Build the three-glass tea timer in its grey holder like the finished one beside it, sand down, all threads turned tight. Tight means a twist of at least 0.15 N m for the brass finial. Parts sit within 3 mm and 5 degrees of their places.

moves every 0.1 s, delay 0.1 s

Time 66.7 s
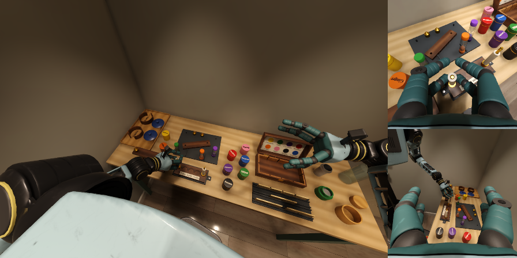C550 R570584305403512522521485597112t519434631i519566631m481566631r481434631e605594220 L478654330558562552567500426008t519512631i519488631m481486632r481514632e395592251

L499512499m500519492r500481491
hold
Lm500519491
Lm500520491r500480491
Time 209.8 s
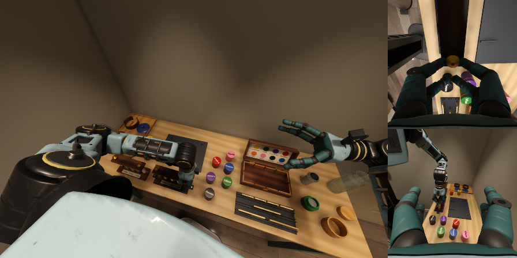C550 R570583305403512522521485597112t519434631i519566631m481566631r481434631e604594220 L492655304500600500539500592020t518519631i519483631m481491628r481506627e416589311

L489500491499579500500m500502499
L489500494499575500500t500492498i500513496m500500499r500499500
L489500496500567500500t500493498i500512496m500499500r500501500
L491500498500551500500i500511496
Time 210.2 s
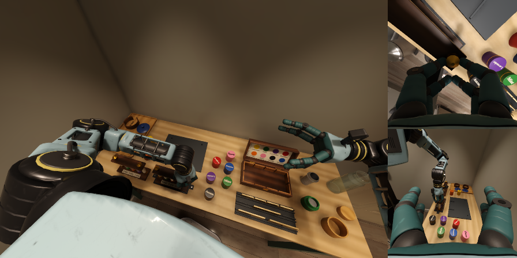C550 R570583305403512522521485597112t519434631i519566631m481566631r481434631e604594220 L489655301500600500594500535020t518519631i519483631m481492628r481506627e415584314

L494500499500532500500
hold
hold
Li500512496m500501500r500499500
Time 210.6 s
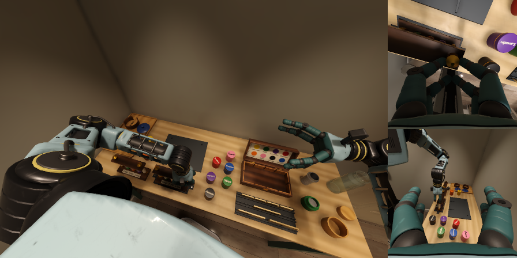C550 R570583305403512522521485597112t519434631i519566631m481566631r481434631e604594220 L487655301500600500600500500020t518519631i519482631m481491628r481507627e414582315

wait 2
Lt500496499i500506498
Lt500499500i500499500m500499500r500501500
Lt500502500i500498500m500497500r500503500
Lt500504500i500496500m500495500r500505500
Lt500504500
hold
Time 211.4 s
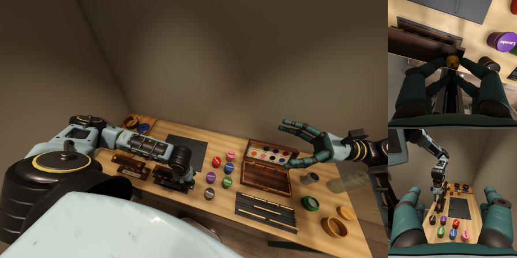C550 R570583305403512522521485597112t519434631i519566631m481566631r481434631e604594220 L487655301500600500600500499026t518521631i519479631m481489628r481510628e414582314

Lt500499500m500494502r500508502
Lt500499500m500493503r500509503
L501500499500491500500m500492503r500509503
L504500499500476500500t500501500r500506502
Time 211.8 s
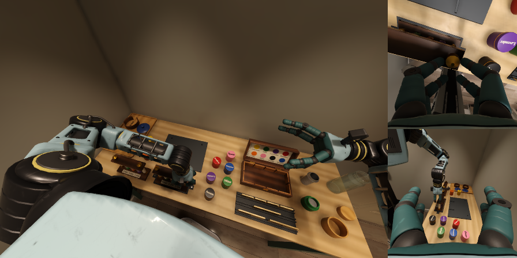C550 R570583305403512522521485597112t519434631i519566631m481566631r481434631e604594220 L487655301500600500600500499028t518522631i519478631m481483630r481517630e414582314

L507499500500458500500m500496501r500504501
L509499502500440500500
L509499505500429500500
L509499507500422500500
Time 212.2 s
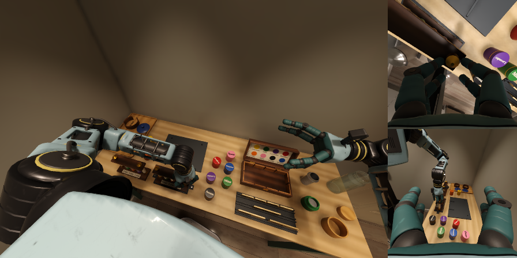C550 R570583305403512522521485597112t519434631i519566631m481566631r481434631e604594220 L489655301500600500591500542029t518523631i519478631m481478631r481522631e415584314

L508499509501420500500r500501500
L505499510501418500500
L503499511501418500500
L500499512500418500500
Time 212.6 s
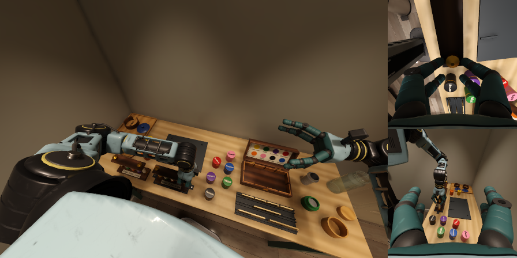C550 R570583305403512522521485597112t519434631i519566631m481566631r481434631e604594220 L492654304500600500529500596029t518523631i519478631m481478631r481522631e416588312

L497500512500418500500
L494500511500418500500
L492500510500418500500
L490500508500418500500
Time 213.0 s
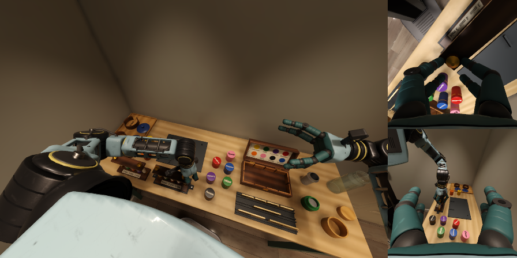C550 R570583305403512522521485597112t519434631i519566631m481566631r481434631e604594220 L491654308500600500445500584029t518523631i519478631m481478631r481523631e415591308

L489500506500423500500
L489500503501431500500
L491499501501447500500
L494499500501467500500
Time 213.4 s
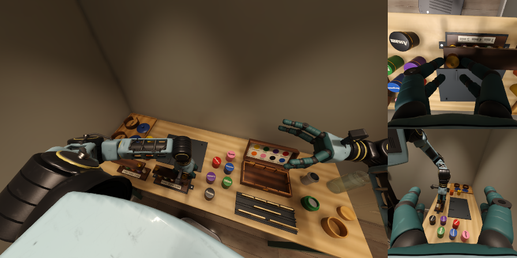C550 R570583305403512522521485597112t519434631i519566631m481566631r481434631e605594220 L488654310500600500402500519029t518523631i519478631m481478631r481523631e412593304

L497500499500484500500
hold
hold
hold
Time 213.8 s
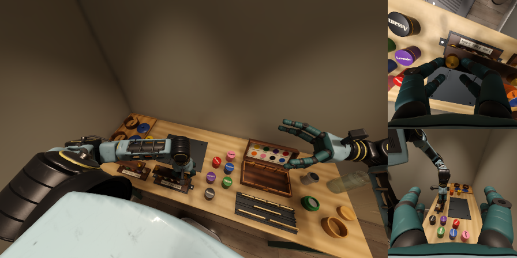C550 R570583305403512522521485597112t519434631i519566631m481566631r481434631e605594220 L487654310500600500400500498029t518523631i519478631m481478631r481523631e411594302

hold
Lt500496500i500506500m500505500r500495500
hold
Lt500496500m500505500
Lt500496500i500501499m500505500r500495500
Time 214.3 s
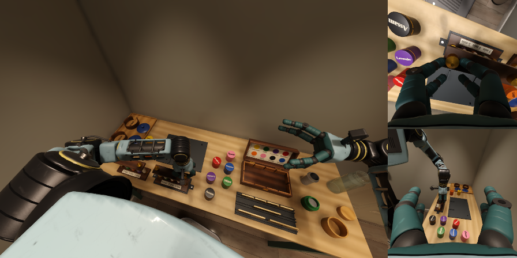C550 R570583305403512522521485597112t519434631i519566631m481566631r481434631e604594220 L487654310500600500400500498023t518520631i519481632m481482631r481519631e411594302

Lt500501500i500500499m500505500r500495500
Lt500501500m500505500r500495500
Lm500505500r500495500
Lm500505500r500495500
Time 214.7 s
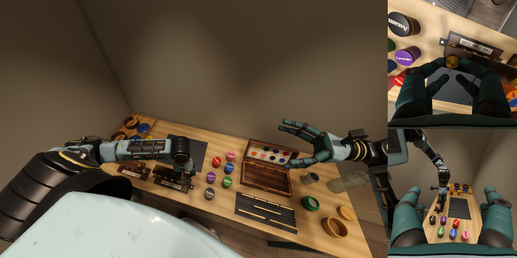C550 R570583305403512522521485597112t519434631i519566631m481566631r481434631e605594220 L487654310500600500400500498024t518520631i519480631m481487631r481514631e411594302

Lm500505500r500495500
Lm500505500r500495500
Lm500505500r500495500
Lm500505500r500495500
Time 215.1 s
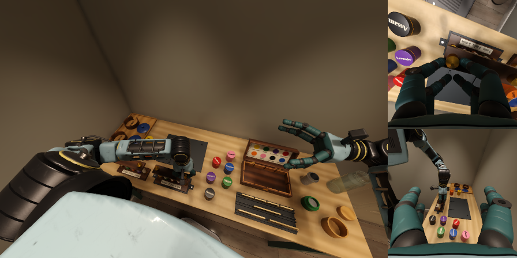C550 R570583305403512522521485597112t519434631i519566631m481566631r481434631e604594220 L487654310500600500400500498024t518520631i519480631m481492631r481509631e411594302

Lt500494498i500509497m500508496r500492496
Lt500483493i500526489m500523485r500477486
Lt500473487i500539477m500535472r500465473
Lt500472485i500541473m500537468r500463469
L500499500500507500500
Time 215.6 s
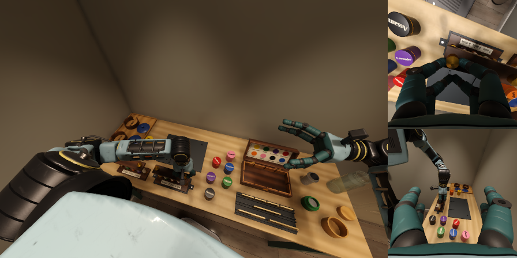C550 R570583305403512522521485597112t519434631i519566631m481566631r481434631e604594220 L487655310500600500400500498018t518517630i519483630m481496630r481505630e411594302

L502500500500519500500
L505500499500535500500
L507501497500550500500m500536469
L508501496500560500500
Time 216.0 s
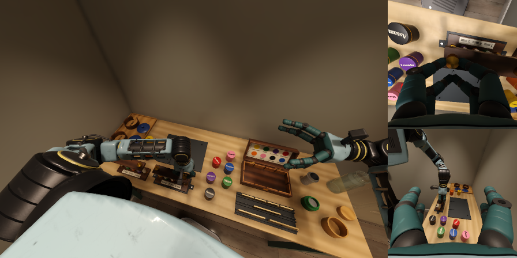C550 R570583305403512522521485597112t519434631i519566631m481566631r481434631e605594220 L488655310500600500402500520018t519517630i519483630m481496630r481505630e412593303

L509502494500565500500
L508502493500567500500
L507502491500567500500
L505502490500568500500
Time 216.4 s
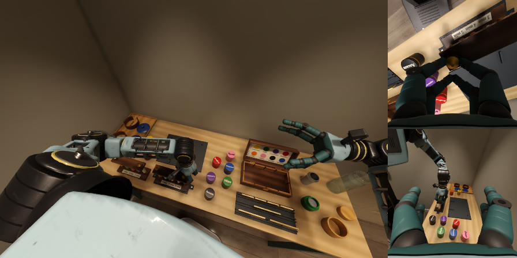C550 R570583305403512522521485597112t519434631i519566631m481566631r481434631e605594220 L491655309500600500436500577018t519517630i519483630m481496630r481505630e415592307

L503502489500568500500
L502502489500564500500
L500502490500556499500
L499501491500546499500
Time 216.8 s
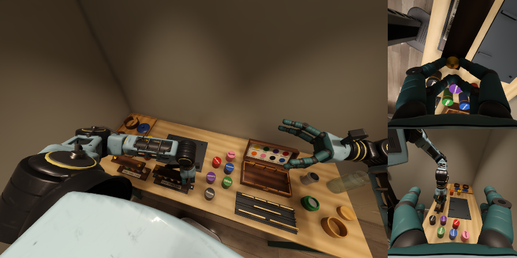C550 R570584305403512522521485597112t519434631i519566631m481566631r481434631e605594220 L492655306499600500501500600018t519517629i519483630m481496630r481505630e417590310

L499501493500536499500
L499502495500526500500
hold
hold
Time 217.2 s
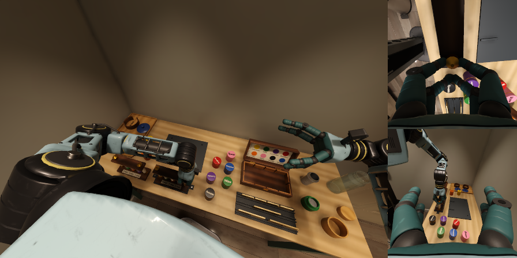C550 R570583305403512522521485597112t519434631i519566631m481566631r481434631e605594220 L492655304500600500538500592018t519517629i519483630m481496630r481505630e417588311

L500501498500503499500
hold
hold
hold
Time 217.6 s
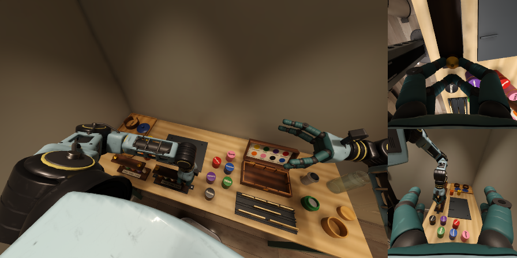C550 R570583305403512522521485597112t519434631i519566631m481566631r481434631e605594220 L492655304500600500542500591018t519517629i519483630m481496630r481505630e417588312

L499502496500513500500
L498502495500524500500
L498502495500525500500
hold
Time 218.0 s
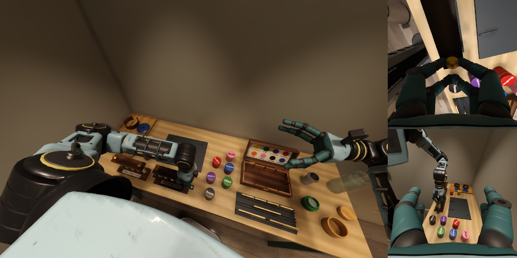C550 R570583305403512522521485597112t519434631i519566631m481566631r481434631e605594220 L491655303499600500554501584018t519517629i519483630m481496630r481505630e417587312

hold
Lt500474487i500541472
hold
L500501498500500499500
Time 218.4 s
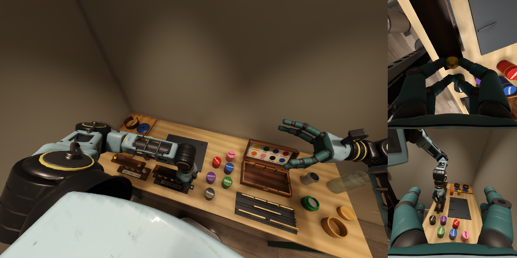C550 R570583305403512522521485597112t519434631i519566631m481566631r481434631e605594220 L491655303499600500563501578018t519517629i519483630m481496630r481505630e417587313

hold
hold
L498501497500513499500
L497502495500525500500
L497502495500525500500
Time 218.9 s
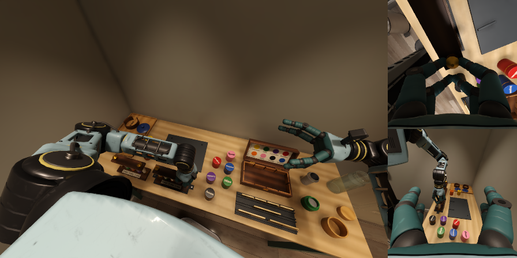C550 R570583305403512522521485597112t519434631i519566631m481566631r481434631e605594220 L491655303500600500567500574018t520517629i519483630m481496630r481505630e416587312

hold
hold
hold
hold
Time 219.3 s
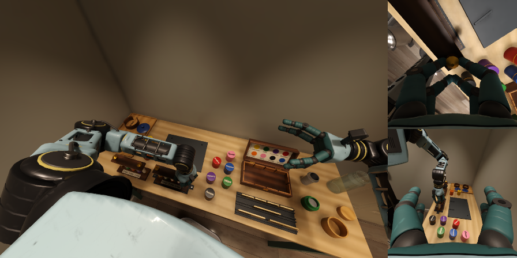C550 R570583305403512522521485597112t519434631i519566631m481566631r481434631e605594220 L490655302499600500579500561018t520517629i519483630m481496630r481505630e416586313

hold
L498501498500512499500t498474487i501541471
L496501497500521499500i501541471
L496501497500521499500i502541471
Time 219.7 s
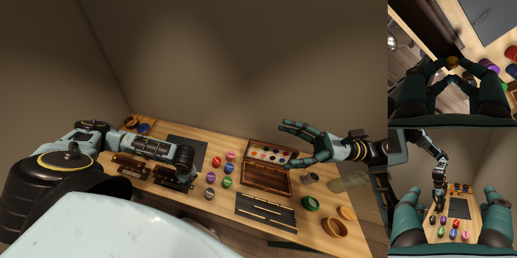C550 R570583305403512522521485597112t519434631i519566631m481566631r481434631e605594220 L490655302500600500582500557018t519517629i519483630m481496630r481505630e416585313

L497502497500514500500i502541471
Li502540472
Li502540472
Li502540472
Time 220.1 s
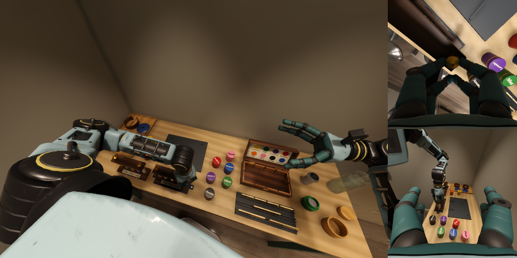C550 R570583305403512522521485597112t519434631i519566631m481566631r481434631e604594220 L489655302500600501590500544018t519517630i519483630m481496630r481505630e416584314

Li502540472
L499501499499502499500i502540472
L498501498499509499500i502540472
L497501498499517500500i502540472
L497501498500516500500i502540472
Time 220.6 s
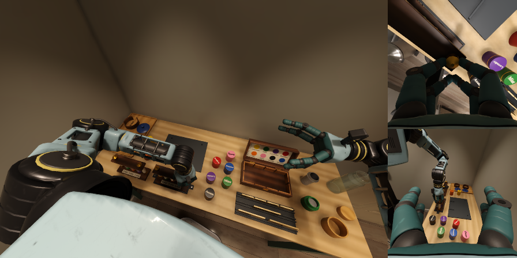C550 R570583305403512522521485597112t519434631i519566631m481566631r481434631e604594220 L489655302500600500592500539018t519517630i519483630m481496630r481505630e415584314

L498501498500511500500i502540472
Li502540472
Li502540472
Li502540472
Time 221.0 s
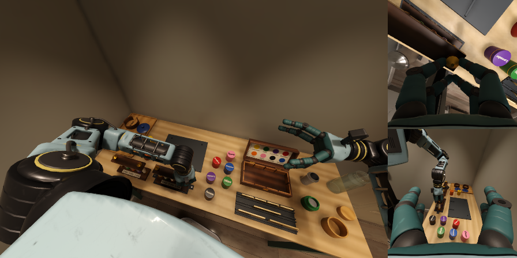C550 R570583305403512522521485597112t519434631i519566631m481566631r481434631e604594220 L489655301500600500596500528018t519517629i519483630m481496630r481505630e415583314

Li502540472
L499501499500502500500i502540472
L498501499500507500500i502540472
L497501498500512500500i502540472
L498501498500511499500i502540472
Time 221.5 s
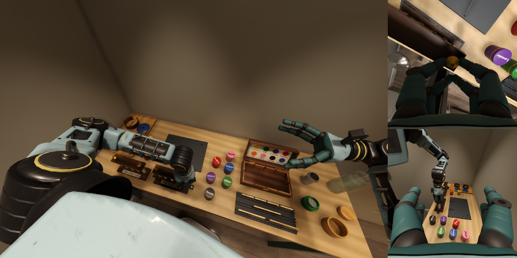C550 R570583305403512522521485597112t519434631i519566631m481566631r481434631e604594220 L489655301500600500597500525018t519517630i519483630m481496630r481505630e415583314

L498501499500508499500i502541472
Li502541472
L499501499i502541471
Li502541471
